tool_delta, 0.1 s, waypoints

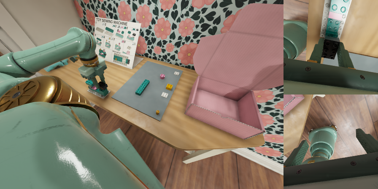R 412 195 -19, 0 100 0, 66 0 -75, 110. L -220 342 373, -1 100 0, 48 1 88, 31. Base. Head 49 49. Camera 424, 0 75 66, 100 0 0

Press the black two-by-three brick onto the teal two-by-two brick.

R500500500 L500499506500500499489 B500500500
